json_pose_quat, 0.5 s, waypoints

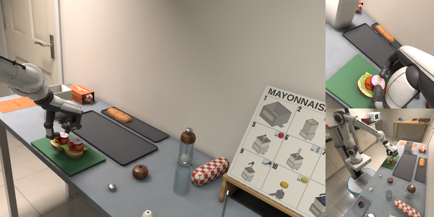R 493 274 60, 0 -1 -100, 95 31 0, 12, tips 24 43 155, 25 90 156, 9 62 100, -14 58 90, -30 56 81. Base. Camera 176 -710 632, 57 72 -40, 80 -59 8
{"arm": {"position": [0.493, 0.274, 0.060], "rotation": [0.003, 0.585, 0.811, -0.002], "gripper": 0.012, "thumb": [0.024, 0.043, 0.155], "index": [0.025, 0.090, 0.156], "middle": [0.009, 0.062, 0.100], "ring": [-0.014, 0.058, 0.090], "little": [-0.030, 0.056, 0.081]}, "base": [0.000, 0.000, 0.000]}

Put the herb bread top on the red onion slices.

{"arm": {"position": [0.490, 0.272, 0.057], "gripper": 0.028, "thumb": [0.023, 0.032, 0.155], "index": [0.024, 0.101, 0.156], "middle": [0.009, 0.062, 0.105], "ring": [-0.015, 0.058, 0.093], "little": [-0.030, 0.055, 0.085]}}
